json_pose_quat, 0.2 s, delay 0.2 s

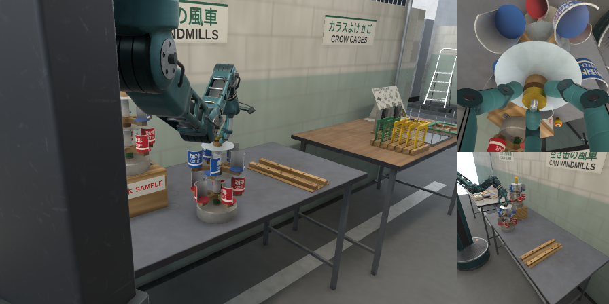R 678 156 313, 0 24 -97, -100 2 0, 30, tips 0 -23 152, 21 12 153, -20 12 152. Base. Camera -356 -364 643, 86 40 -32, 43 -90 2
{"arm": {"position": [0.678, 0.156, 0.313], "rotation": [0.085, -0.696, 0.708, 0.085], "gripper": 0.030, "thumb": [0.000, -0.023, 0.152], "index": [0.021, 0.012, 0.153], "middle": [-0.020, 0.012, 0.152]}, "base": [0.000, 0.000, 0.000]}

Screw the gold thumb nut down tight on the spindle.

{"arm": {"gripper": 0.011, "thumb": [0.000, -0.013, 0.149], "index": [0.006, 0.003, 0.147], "middle": [-0.007, 0.004, 0.146]}}
